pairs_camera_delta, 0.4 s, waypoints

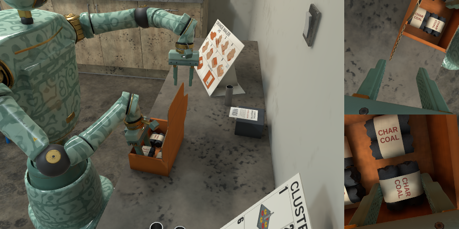R -101 137 1043, 22 82 52, -26 57 -78, 57. L 42 -125 1078, -2 90 44, -99 -7 9, 46. Base. Camera 758, -2 -81 -58

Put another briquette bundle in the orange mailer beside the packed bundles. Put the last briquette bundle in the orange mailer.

R: position x=+3 y=+14 z=+9 rotation rx=+0.0 ry=+0.1 rz=-0.1 grip=+15 | L: position x=+8 y=-5 z=-2 rotation rx=+0.1 ry=+5.8 rz=+4.2 grip=-3 | base forward=+0 left=+0 turn_left=+0.0
